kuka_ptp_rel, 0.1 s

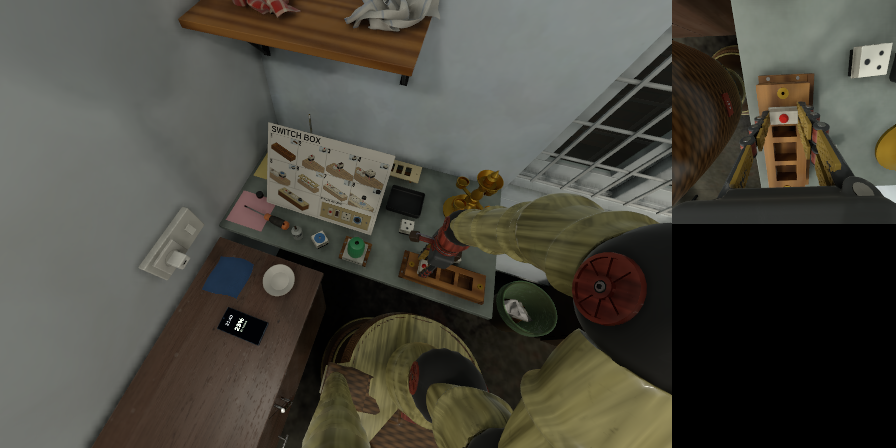R joints 1 -19 52 119 0 28 93, 348 -2 67, 0 0 -100, 100 -8 0, 42. Torso joints 210. Base. Camera 35 207 851, 44 12 -89, 26 -97 0

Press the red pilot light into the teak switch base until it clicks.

GRIP(33.6)
